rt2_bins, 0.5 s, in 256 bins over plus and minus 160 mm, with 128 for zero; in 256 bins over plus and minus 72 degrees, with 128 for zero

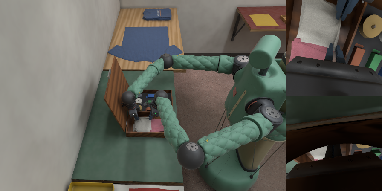R 816 76 31, -22 -1 -98, 11 -99 -1, 3. L 722 64 29, 33 3 -94, 10 -99 0, 10. Base. Camera 689 1014 1189, 6 -71 -70, -100 -5 -3

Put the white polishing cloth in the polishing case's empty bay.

0 128 128 128 128 128 128 255 128 127 127 128 128 128 243 128 128 128
